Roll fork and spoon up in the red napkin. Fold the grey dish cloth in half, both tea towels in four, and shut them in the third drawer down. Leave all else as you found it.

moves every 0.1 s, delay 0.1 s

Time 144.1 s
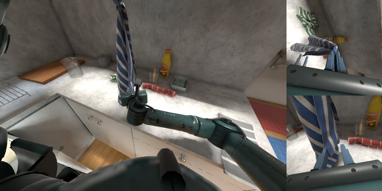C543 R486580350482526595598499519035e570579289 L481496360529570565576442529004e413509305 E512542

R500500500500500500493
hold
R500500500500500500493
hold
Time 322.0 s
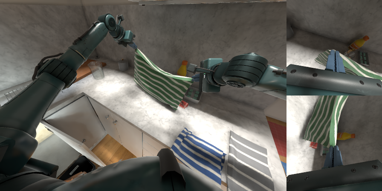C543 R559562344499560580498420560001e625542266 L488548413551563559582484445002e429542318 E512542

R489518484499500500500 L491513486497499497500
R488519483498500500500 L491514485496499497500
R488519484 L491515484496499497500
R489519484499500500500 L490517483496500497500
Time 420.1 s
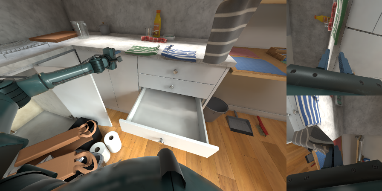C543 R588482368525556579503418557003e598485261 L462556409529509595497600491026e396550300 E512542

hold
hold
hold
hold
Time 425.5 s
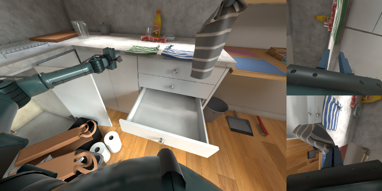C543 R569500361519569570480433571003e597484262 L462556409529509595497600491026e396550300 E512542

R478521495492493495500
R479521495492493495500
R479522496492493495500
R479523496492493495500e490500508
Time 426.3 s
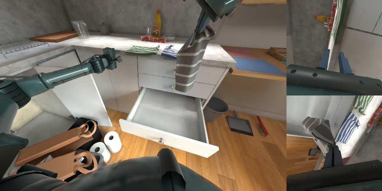C543 R552517358517579559458452577003e591486268 L462556409529509595497600491026e396550300 E512542

R477524499495490500500
R477525499495490500500e495506509
R477526499495490499500
R477526499495489499500
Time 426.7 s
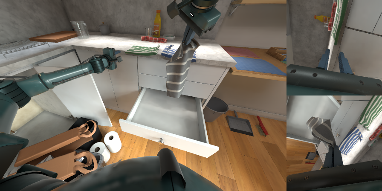C543 R542528357509584554447458573003e589489273 L462556409529509595497600491026e396550300 E512542

R477526500495489500500
R477526500495490500500
R477526500495490500500
R478526501495490500500e491510512
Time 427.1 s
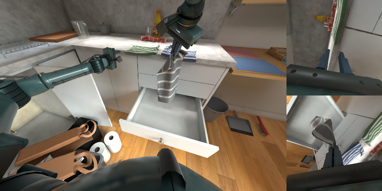C543 R532539357502588548435464567003e587493278 L462556409529509595497600491026e396550300 E512542

R479526501495490500500
R480526501496490500500
R480526501496490500500
R481525502495491500500
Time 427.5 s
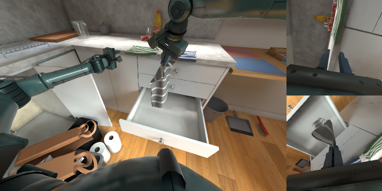C543 R523550357495591542426469560003e583498284 L462556409529509595497600491026e396550300 E512542

R481524502495491500500
R481524502496491500500
R482524502496491500500e487513510
R483523502497492500500
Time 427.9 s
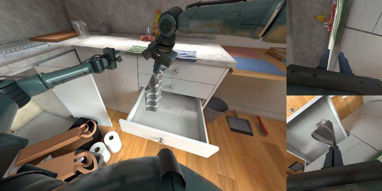C543 R515561357490593534419473551003e578506289 L462556409529509595497600491026e396550300 E512542

R484522503498493501500
R484522503498493502500
R485522503498494502500
R486522503499495502500
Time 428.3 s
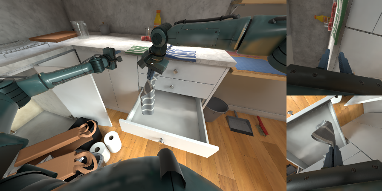C543 R507572358485595528413473542003e572514294 L462556409529509595497600491026e396550300 E512542

R485522503499494502500
R486521503499494502500
R486521503498495502500e488514506
R487521503498495502500
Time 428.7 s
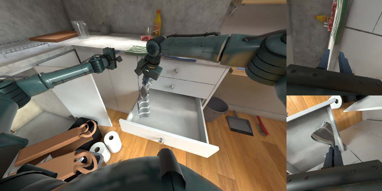C543 R502580359480595525411472536003e570519296 L462556409529509595497600491026e396550300 E512542

R488520503499495502500
R492512502
hold
R500500500500499500500
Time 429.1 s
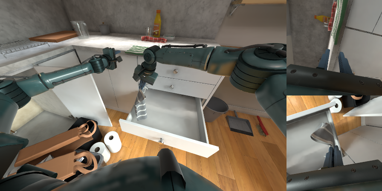C543 R497588360476595522410470531003e566525298 L462556409529509595497600491026e396550300 E512542

R500500500
hold
hold
hold
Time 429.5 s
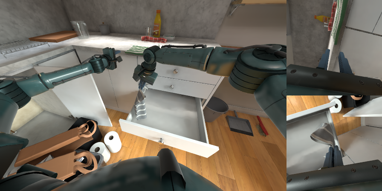C543 R496588360476595522410470531003e565525298 L462556409529509595497600491026e396550300 E512542

hold
hold
hold
hold
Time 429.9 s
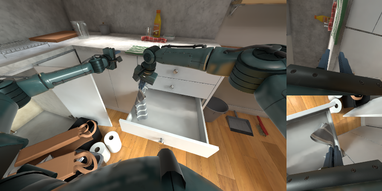C543 R496588360476595522410470531003e565525298 L462556409529509595497600491026e396550300 E512542

hold
hold
hold
hold
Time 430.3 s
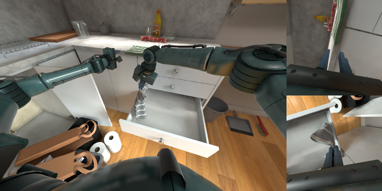C543 R496588360476595522410470531003e565525298 L462556409529509595497600491026e396550300 E512542

hold
hold
hold
hold
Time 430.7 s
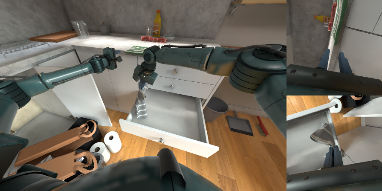C543 R496588360476595522410470531003e565525298 L462556409529509595497600491026e396550300 E512542

hold
hold
hold
hold
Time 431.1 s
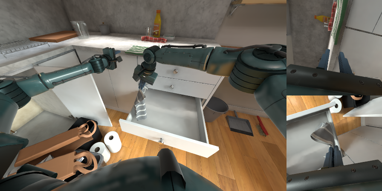C543 R496588360476595522410470531003e565525298 L462556409529509595497600491026e396550300 E512542

hold
hold
hold
hold
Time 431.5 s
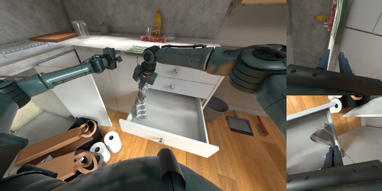C543 R496588360476595522410470531003e565525298 L462556409529509595497600491026e396550300 E512542

hold
hold
hold
hold
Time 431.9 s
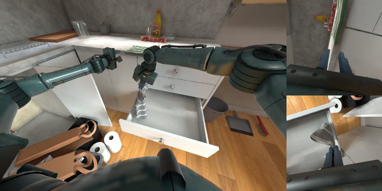C543 R496588360476595522410470531003e565525298 L462556409529509595497600491026e396550300 E512542

hold
R505506498500500501500
R510511497499500501500
R513514497499500502500
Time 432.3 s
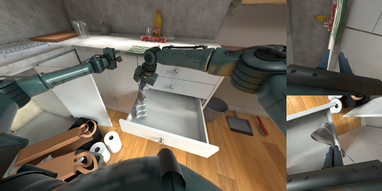C543 R498590360476595521410470531003e566526298 L462556409529509595497600491026e396550300 E512542

R513513497499499502500
R513513496499499502500
R513513496499500502500
R514513495e515502497
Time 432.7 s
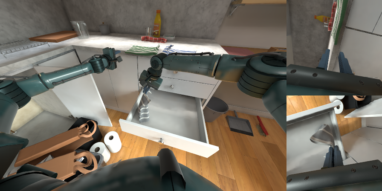C543 R503595358473594520411468531003e573529298 L462556409529509595497600491026e396550300 E512542

R514512495500500501500e516502496
R514511495501499502500e517503496
R516512495e517504496
R517512494500500501500
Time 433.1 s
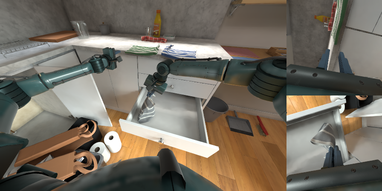C543 R510600356471593520411466531003e580530297 L462556409529509595497600491026e396550300 E512542

R516512494500500501500
R516513495501500502500
R516513495
R517513494500500502500
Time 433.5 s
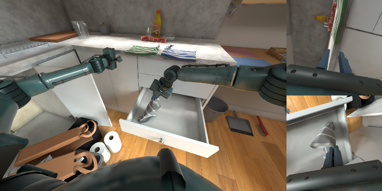C543 R517606354469593521412463531003e587532295 L462556409529509595497600491026e396550300 E512542

R517513494
R517514495500500501500
R516515495501500501500e513505494
R516516494e512504494
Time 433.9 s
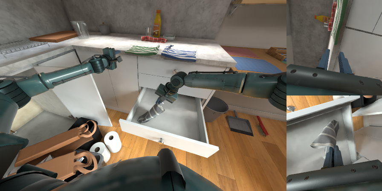C543 R524612352467592521413462531003e594536292 L462556409529509595497600491026e396550300 E512542

R517516494500500501500e513506493
R517517494500500502500
R517516495
R516517495500501501500
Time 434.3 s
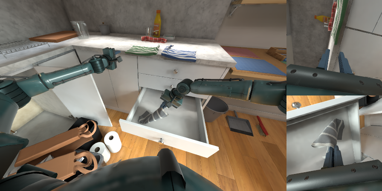C543 R532620349465591521414460531003e601540289 L462556409529509595497600491026e396550300 E512542

R516517495
R517517494501500501500
R516517494501500502500
R517517494
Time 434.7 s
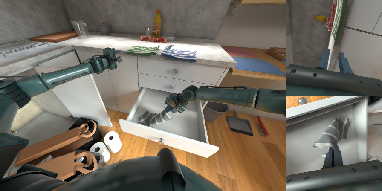C543 R538626347464591522415458531003e605543286 L462556409529509595497600491026e396550300 E512542

R517517495500501501500e509507492
R516516495e508507493
R516517495501500501500e508509493
R516517494500500502500
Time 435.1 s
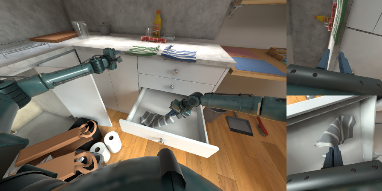C543 R545633345463590522415457532003e609547283 L462556409529509595497600491026e396550300 E512542

R516515495
R516516495
R515517495501500501500
R515516495
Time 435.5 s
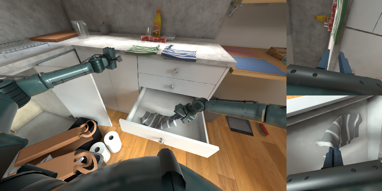C543 R552640343461589522416456532003e612551279 L462556409529509595497600491026e396550300 E512542

R515515496501501501500
R515515496500501501500
R514515495
R514515495500500501500
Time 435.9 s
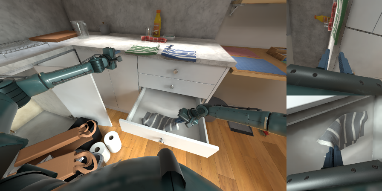C543 R558646342460589523417454533003e615556276 L462556409529509595497600491026e396550300 E512542

R513514495501500502500
R514514496e503508493
R514514496500501501500
R513514496500501501500
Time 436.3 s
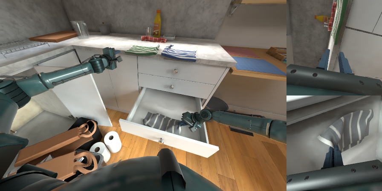C543 R564653340458588524418452532003e617561272 L462556409529509595497600491026e396550300 E512542

R513514495
R512513496500500501500
R513513496500500502500
R513513496
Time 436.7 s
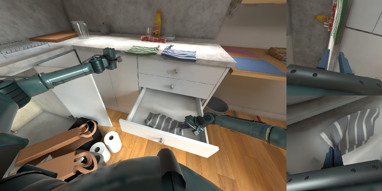C543 R569659338457587524419451533003e617565270 L462556409529509595497600491026e396550300 E512542

R512512496501501501500
R507508498
hold
hold
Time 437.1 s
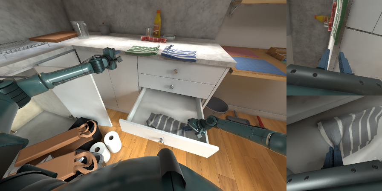C543 R573663337456586525420449533003e618569267 L462556409529509595497600491026e396550300 E512542

hold
hold
R493491502 L498499502
R487483504500499500500 L497498503
R485479505e501483509 L496498503
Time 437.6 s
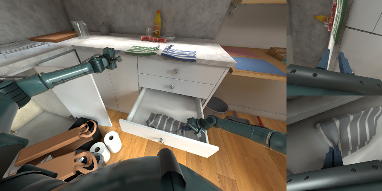C543 R571660337456586525420449533003e618568267 L461556410529509595497600491026e396550300 E512542

R485480504499499499500e500483509 L496499502
R485479505e499485509 L495498502
R485479505e499486508 L495498502
R485479505500499500500 L496498503
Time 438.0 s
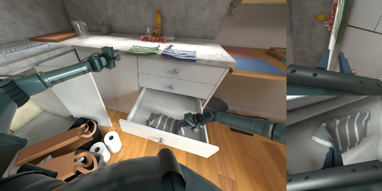C543 R565652339457587524419451533003e618561271 L460555411529509595497600491026e396549300 E512542

R485479505 L496498503
R484479505500499499500 L496497503
R484479505500499499500 L495498503
R484478506500499499500 L495498503
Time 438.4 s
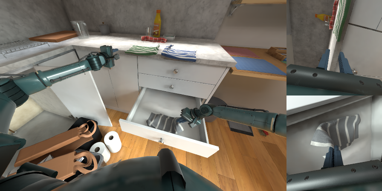C543 R559642341458587523418452532003e617556273 L458554412529509595497600491026e396548300 E512542

R484478506 L496499502
R483478506501499500500e495484508 L496498502
R482478505 L495498503
R483477506 L495497503
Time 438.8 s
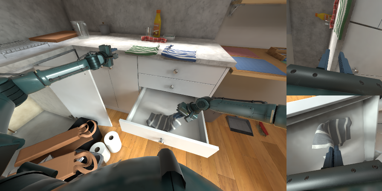C543 R552633344458588523418452530003e615550277 L456553413529509595497600491026e396548300 E512542

R483476506500500499500 L496498503
R482475506501500499500 L496497503
R483476505 L495498503
R483476505 L495498503
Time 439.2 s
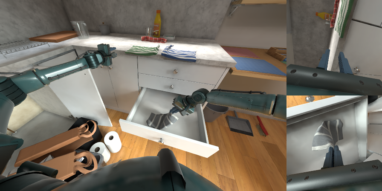C543 R544622346459588524417453530003e612543281 L454552414529509595497600491026e395547300 E512542

R482475506e490483508 L495498503
R481475506501500499500e489483509 L495498503
R481475507e489485508 L495497503
R481475506 L495497503
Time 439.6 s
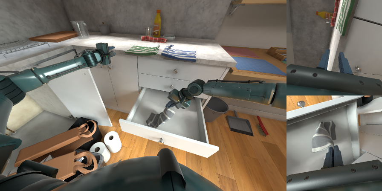C543 R537612348460588525417454530003e609537283 L452551416529509595497600491026e395546300 E512542

R481475507 L495497503
R480475507501499500500 L495498503
R480476507 L495498503
R479477507501500500500 L495498503
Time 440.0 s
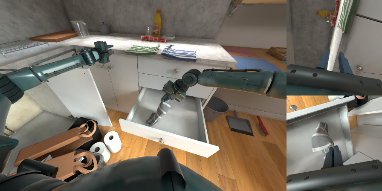C543 R528602351460588525416454529003e604532286 L450550417529509595497600491026e395544300 E512542

R478477507 L495497503
R478477507501500501500e484488508 L495497503
R478475508502500502500e484486507 L495497503
R478474508502501502500 L495498503
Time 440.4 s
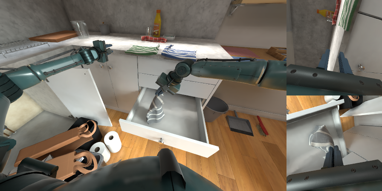C543 R519592354460588526417453529003e597528290 L447549418529509595497600491026e395544300 E512542

R478474508502501502500 L495498503
R477474508501500502500 L495497504
R476475509501500502500 L495497503
R476477509502500502500 L495498503
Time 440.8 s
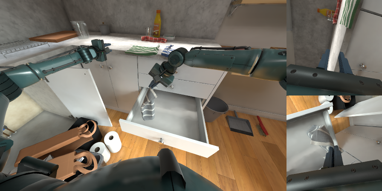C543 R508580357457586528418450529003e589523293 L445548420529509595497600491026e395542300 E512542

R476480509502501503500 L495498503
R475483509502501503500e480493505 L495498503
R475486508502500502500 L496498503
R475490508502500502500 L495497503
